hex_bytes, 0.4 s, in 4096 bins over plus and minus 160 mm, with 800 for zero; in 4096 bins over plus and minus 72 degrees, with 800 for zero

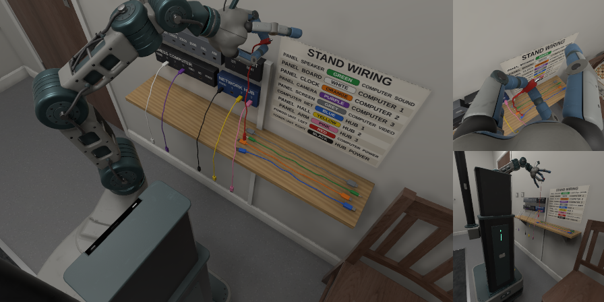R 92 433 663, 77 53 36, -4 60 -80, 6, tips 0 -15 153, 97 0 156, 0 10 152, -97 0 156. Base. Camera 1693, 0 80 61, 100 0 0

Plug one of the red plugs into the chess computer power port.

800800800800800800FFF8007F180F8008008008007F27F3800800800800800800
